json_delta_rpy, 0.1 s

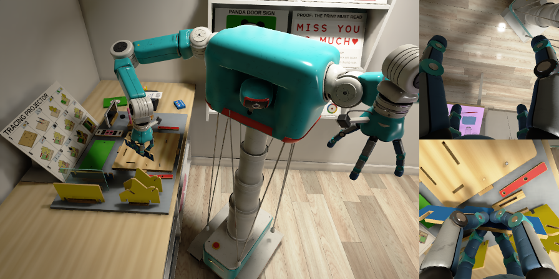R 377 -306 162, 3 -15 -99, 69 72 -9, 6, tips 0 -10 122, 10 0 123, 0 9 123, -9 0 123. L 265 390 464, 0 0 -100, 0 -100 0, 126, tips 0 73 123, 73 0 123, 0 -73 123, -73 0 123. Base. Camera 829 377 862, -61 -47 -63, -62 78 2

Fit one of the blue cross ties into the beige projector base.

{"right": {"position": {"x": -9.9, "y": -16.9, "z": -2.5}, "rotation": {"roll": -0.1, "pitch": 0.6, "yaw": -8.3}, "grip": 0.00}}
